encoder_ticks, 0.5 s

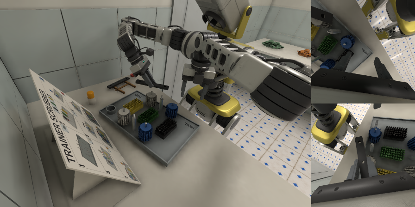R joints 98 65 -95 127 -53 76 -70, 272 -144 135, -36 45 -82, 79 61 -1, 23. L joints 105 22 -81 138 -70 89 -21, 210 50 161, 0 0 -100, -68 73 0, 68. Torso joints 356. Base. Camera 664 355 511, -51 -60 -61, -79 61 7
3159,2785,966,3492,1442,2915,1252,23,3245,2302,1126,3616,1255,3062,1814,68,356,0,0,2048

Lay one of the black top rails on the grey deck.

3185,2732,926,3625,1264,2664,1691,0,3245,2302,1126,3616,1254,3061,1814,68,356,0,0,2048
